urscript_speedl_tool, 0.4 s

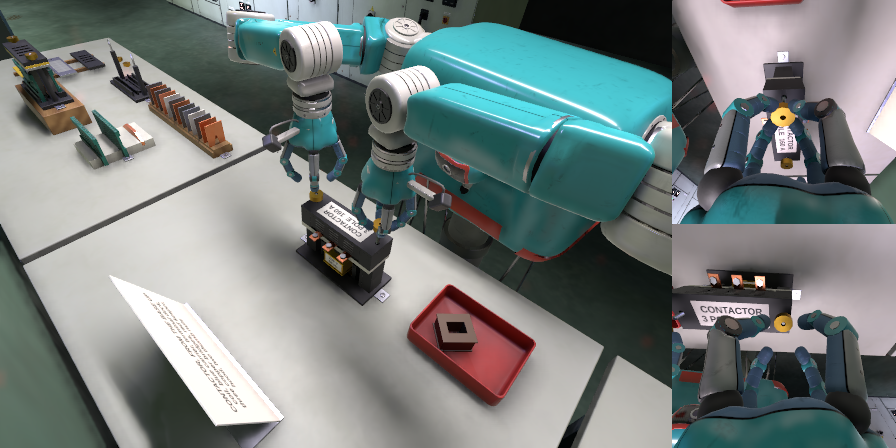R -27 397 526, 1 100 0, -6 0 100, 43, tips 0 -29 123, 29 0 123, 0 28 123, -28 0 123. L 85 412 420, -1 100 1, -3 1 -100, 20, tips 0 15 123, 17 0 123, 0 -18 123, -16 0 122. Base. Camera 588, 2 70 71, 100 -3 0

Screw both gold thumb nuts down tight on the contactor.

speedl(in_tool([0.000, 0.000, 0.014, -0.02, 0.02, -0.04]), a=5) # right
rq_move(166) # right
set_thumb([0.000, 0.000, 0.000]) # right
set_index([0.000, 0.000, 0.000]) # right
set_middle([0.000, 0.000, 0.000]) # right
set_ring([0.000, 0.000, 0.000]) # right
speedl(in_tool([-0.003, -0.003, 0.012, -0.04, 0.01, -0.04]), a=5) # left
rq_move(245) # left
set_thumb([0.000, 0.000, 0.000]) # left
set_index([0.000, 0.000, 0.000]) # left
set_middle([0.000, 0.000, 0.000]) # left
set_ring([0.000, 0.000, 0.000]) # left
set_base([0.000, 0.000, 0.000])
